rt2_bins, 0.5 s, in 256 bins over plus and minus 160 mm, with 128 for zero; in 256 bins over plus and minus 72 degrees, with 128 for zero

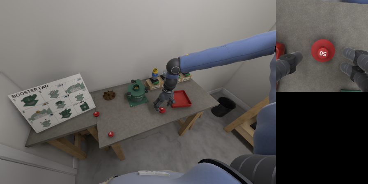R 579 -289 862, 1 1 -100, -20 98 0, 74, tips 0 -49 177, 15 48 178, -15 48 178. Base. Camera 136 -20 1535, 68 -11 -73, -16 -99 0

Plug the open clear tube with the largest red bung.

0 127 128 120 128 128 128 130 128 128 128 128 128 128 128 128 128 128 128 128
